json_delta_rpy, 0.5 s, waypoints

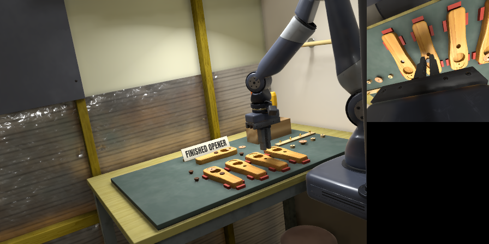R 340 154 85, 0 1 -100, -1 100 1, 11. Base. Camera -534 847 437, 89 -41 -20, -44 -88 -15

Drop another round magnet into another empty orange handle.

{"arm": {"position": {"x": 0.5, "y": 0.6, "z": -30.9}, "rotation": {"roll": 0.1, "pitch": 0.0, "yaw": 0.0}, "grip": 0.07}}
